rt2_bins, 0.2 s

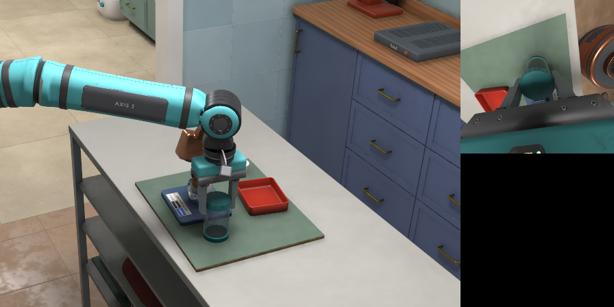R 762 -115 91, 0 0 -100, -97 -24 0, 58. Camera 537 -1515 1024, 15 86 -49, 99 -15 4

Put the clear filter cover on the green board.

0 128 128 127 128 128 128 79
